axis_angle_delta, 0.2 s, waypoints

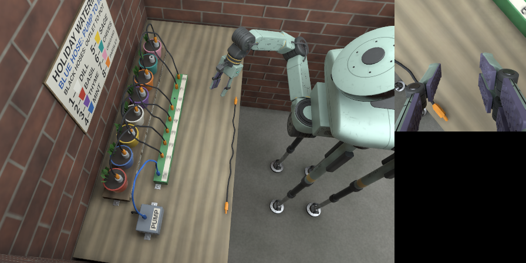R 604 -103 140, 28 33 -90, 75 -66 0, 46. Base. Camera 601 621 1131, 6 -45 -89, -99 -13 0

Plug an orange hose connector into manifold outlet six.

position: -1.8 -0.6 -0.8; rotation: -0.51 0.39 0.76 9.8
base: 0.0 0.0 0.0
